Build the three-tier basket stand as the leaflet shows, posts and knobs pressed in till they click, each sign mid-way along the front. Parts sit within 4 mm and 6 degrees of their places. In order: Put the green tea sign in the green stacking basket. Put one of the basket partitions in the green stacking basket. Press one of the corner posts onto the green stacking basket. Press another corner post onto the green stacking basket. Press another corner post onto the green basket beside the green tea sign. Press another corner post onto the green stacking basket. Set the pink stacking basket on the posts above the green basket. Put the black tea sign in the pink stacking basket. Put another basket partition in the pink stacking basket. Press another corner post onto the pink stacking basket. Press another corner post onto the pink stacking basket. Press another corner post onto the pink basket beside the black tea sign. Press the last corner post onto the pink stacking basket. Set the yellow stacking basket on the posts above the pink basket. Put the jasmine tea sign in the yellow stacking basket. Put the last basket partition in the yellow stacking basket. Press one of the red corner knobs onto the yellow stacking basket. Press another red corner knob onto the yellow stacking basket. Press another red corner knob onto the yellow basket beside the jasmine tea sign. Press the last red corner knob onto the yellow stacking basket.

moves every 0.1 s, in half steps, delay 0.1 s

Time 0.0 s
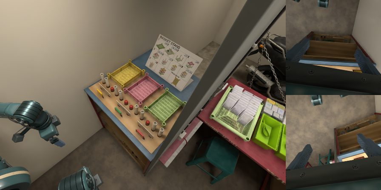C555 R463659252499600500439499580110e491617183 L410660304500600500440500580110e336621307

hold
R500498500 L500496500
R500490500e500488500 L500488500e500488500
R500476500e500476500 L500478500e500476500
R500466500e500464500 L500468500e500464500
R500458500e500460500 L500458500e500460500
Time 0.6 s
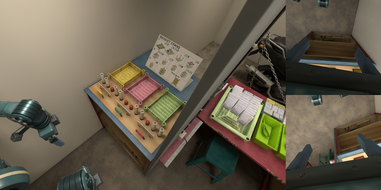C555 R463655252499600501439499580110e491613183 L410657304500600500440500580110e336617307

R500448500e498454501 L500448500e501454497
R500444500e496454501 L500446500e501452497
R500450500e498454501 L500450500e501454497
R500458500e500458500 L500456500e500458500
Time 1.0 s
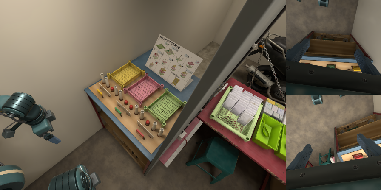C555 R463645252499600501439499580110e490603183 L410646304500600500440500580110e336607307

R500462500e500458500 L500460500e501460502
R500460500e500458500 L500460500e500458500
R500460500e500458500 L500460500e500458500
R500456500e500458500 L500458500e500458500
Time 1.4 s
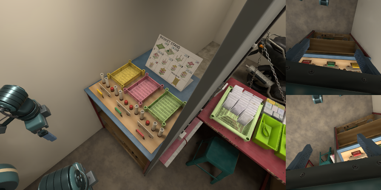C555 R463636252499600500439499580110e490595183 L410637304500600500440500580110e336598307

R500458500e502460499 L500460500e501460502
R500458500e500458500 L500458500e500458500
R500462500e502458499 L500460500e500458500
R500456500e500456500 L500456500e500456500
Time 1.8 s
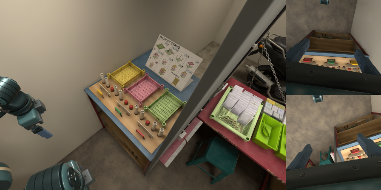C555 R463628252499600500439499580110e490586183 L410629304500600500440500580110e336590307

R500456500e500456500 L500458500e500456500
R500456500e500456500 L500456500e500456500
R500456500e500456500 L500456500e500456500
R500456500e500456500 L500456500e500456500
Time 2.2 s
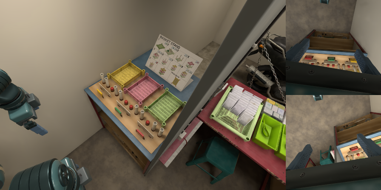C555 R463618252499600500439499580110e490577183 L410619304500600500440500580110e336581307

R500458500e500458500 L500458500e500456500
R500464500e502460499 L500462500e499460503
R500472500e504462499 L500472500e499464504
R500484500e502474499 L500484500e499476503
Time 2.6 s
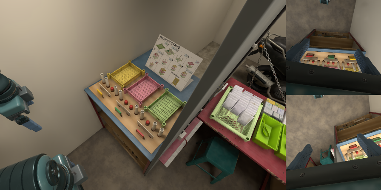C555 R463610252499600501439499579110e491568183 L410611304500600500440500580110e336572307

R500494500
hold
hold
hold
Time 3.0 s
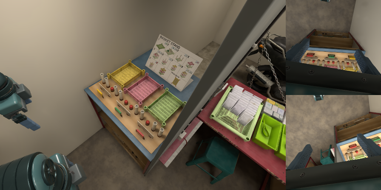C555 R463609252499600500439499580110e491567183 L410610304500600500440500580110e336571307

hold
R513498483500500500460
R530498463500500500460
R546500446500500500460
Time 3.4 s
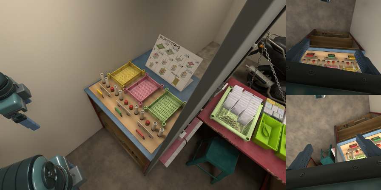C555 R466609249500600501439499579097e493568179 L410610304500600500440500580110e336571307

R553500435500500500460
R557500429500500500460e526518424
R557498429500500500460e519518422
R556498432498500501462e517520427
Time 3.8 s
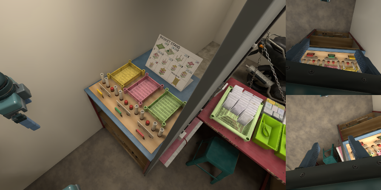C555 R477609235499600501439499579061e498572164 L410610304500600500440500580110e336571307

R551498437
R542500449
R531500461
R518500477
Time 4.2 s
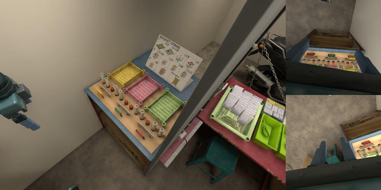C555 R486609224499600501439499579032e501576153 L410610304500600500440500580110e336571307

hold
hold
hold
hold
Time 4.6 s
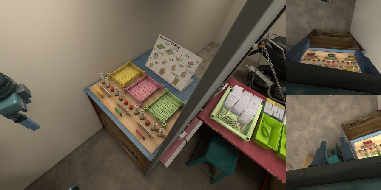C555 R487609223499600500439499579032e501577152 L410610304500600500440500580110e336571307

hold
L501502502500498500500
L498506507499492498500
L497512516499482498500
L495518523499472496500e487510498
L495526529496464495500e480510496
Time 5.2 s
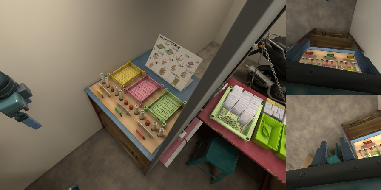C555 R487609223499600500439499579032e501577152 L409612306501600500433501575110e335573308

L492534534496456493500e476516497
L490540541496448493500e475520500
L487548544494442494500e473524500
L485556545492438494500e471528501
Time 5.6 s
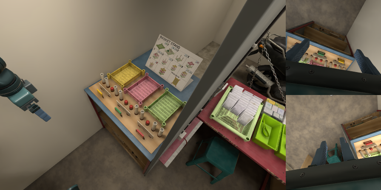C555 R487609223499600500439499579032e501577152 L407619314506600498413506548110e329577307

L484562543490434495500e472532503
L484568541490432495500e472534503
L482574537488432495500e472536503
L484578530486434496500
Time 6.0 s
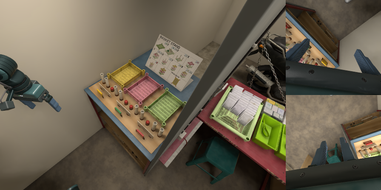C555 R487609223499600500439499579032e501577152 L404633322512599495401512502110e323584308

L486580523484436497500
L488580516484438497500e478540503
L490580509485442499500e481544506
L492576502485446499500e485540505
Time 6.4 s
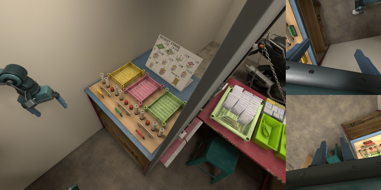C555 R487609223499600500439499579032e501577152 L401650327518598490411512456110e319592309

L495570497484452501500e489532506
L496564493485458500500e493528504
L499556490485464500500e493528504
L500548487488470502500e493526504
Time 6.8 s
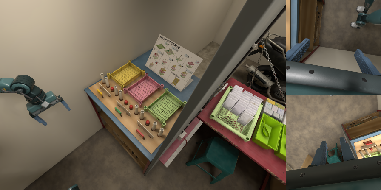C555 R487609223499600500439499579032e501577152 L399664326522597486431506428110e317599310

L501540489490476501500e497522505
L501528491494482500500e499514503
L500518494496490501500
L499508496498496501500
